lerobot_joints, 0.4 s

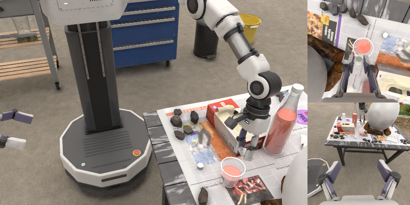R joints 113 19 77 62 -67 28, 645 -210 284, 13 88 -46, 99 -6 16, 96. L joints 92 14 32 15 -51 78, 758 374 145, 20 -16 -97, -97 -20 -16, 25. Torso joints 723. Camera 1215 -38 803, -74 21 -64, 27 96 0
{"right_j1.pos": 112.9, "right_j2.pos": 18.8, "right_j3.pos": 77.2, "right_j4.pos": 61.9, "right_j5.pos": -67.1, "right_j6.pos": 28.4, "right_grip.pos": 100, "left_j1.pos": 91.6, "left_j2.pos": 14.2, "left_j3.pos": 32.4, "left_j4.pos": 14.7, "left_j5.pos": -50.9, "left_j6.pos": 77.9, "left_grip.pos": 26, "t1.pos": 722.9}

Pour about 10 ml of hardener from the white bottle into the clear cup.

{"right_j1.pos": 113.0, "right_j2.pos": 18.8, "right_j3.pos": 77.3, "right_j4.pos": 61.9, "right_j5.pos": -67.1, "right_j6.pos": 28.4, "right_grip.pos": 100, "left_j1.pos": 91.8, "left_j2.pos": 14.2, "left_j3.pos": 32.7, "left_j4.pos": 14.6, "left_j5.pos": -50.8, "left_j6.pos": 77.8, "left_grip.pos": 21, "t1.pos": 722.9}
